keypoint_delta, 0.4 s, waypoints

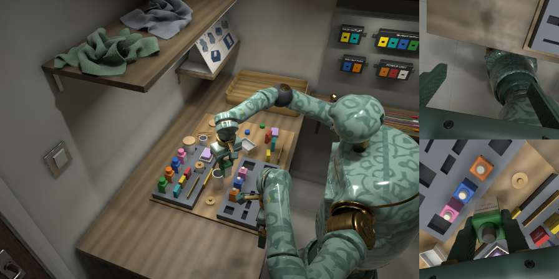R 37 865 815, 0 100 1, -87 1 -49, 33. L 148 828 513, 0 100 0, 37 0 93, 110. Base. Camera 1058, -2 67 74, 100 3 0

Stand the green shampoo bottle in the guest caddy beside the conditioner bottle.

R506535416477500514523499481 L500500500500500500500500500 B500500500
